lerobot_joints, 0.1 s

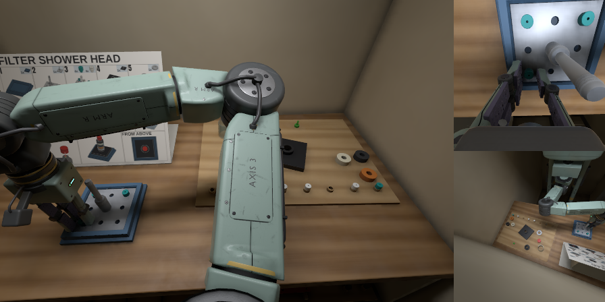R joints 16 109 -78 120 -67 90 -72, 490 296 44, 0 0 -100, -4 -100 0, 24. Torso joints 589. Base. Head -3 43. Camera 238 -4 464, 72 -4 -69, -5 -100 0
{"j1.pos": 15.8, "j2.pos": 109.2, "j3.pos": -77.9, "j4.pos": 119.9, "j5.pos": -67.4, "j6.pos": 90.3, "j7.pos": -71.7, "grip.pos": 20, "t1.pos": 589.4, "forward.pos": 0.0, "left.pos": 0.0, "turn_left.pos": 0.0, "pan.pos": -2.9, "tilt.pos": 43.5}

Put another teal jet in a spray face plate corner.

{"j1.pos": 15.9, "j2.pos": 109.4, "j3.pos": -77.5, "j4.pos": 119.7, "j5.pos": -67.0, "j6.pos": 90.6, "j7.pos": -71.7, "grip.pos": 20, "t1.pos": 589.4, "forward.pos": 0.0, "left.pos": 0.0, "turn_left.pos": 0.0, "pan.pos": -2.8, "tilt.pos": 43.4}
